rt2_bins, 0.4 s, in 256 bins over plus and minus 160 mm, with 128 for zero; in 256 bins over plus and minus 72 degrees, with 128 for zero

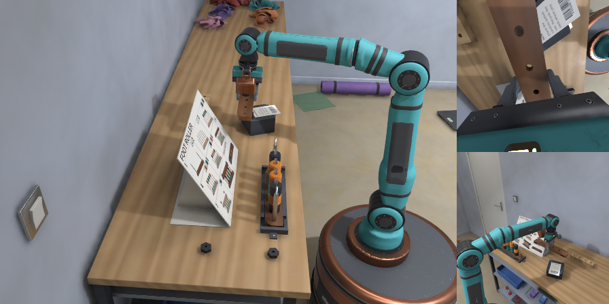R 665 24 1041, 1 -1 -100, -96 -28 -1, 56. Base. Camera 178 1403 1824, 31 -75 -58, -93 -38 0

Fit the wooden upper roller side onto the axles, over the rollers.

0 93 194 140 128 128 128 149 128 128 128
